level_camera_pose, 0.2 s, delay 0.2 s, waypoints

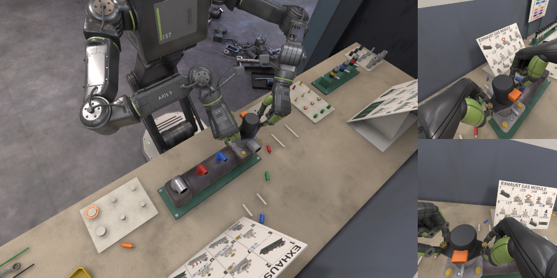R 127 608 398, 42 90 12, 26 1 -96, 1, tips 15 35 124, 16 60 126, 6 44 68, -9 40 60, -21 40 55. L 212 608 456, -41 91 -11, -26 0 97, 2, tips 15 -35 124, 16 -60 126, 7 -44 69, -9 -40 61, -21 -39 55. Base. Camera 821, 5 85 53, 100 -6 0
R532652349542590512526501404001t500500500i500500500m500500500r500500500l500500500 L553652364459591489474500597002t500500500i500500500m500500500r500500500l500500500 B500500500

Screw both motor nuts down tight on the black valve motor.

R532652350543590505510501401006t500496500i499504500m500500501r500500501l500500501 L553652364457590496489500599007t500504500i499495500m500500501r500500501l500500501 B501500500
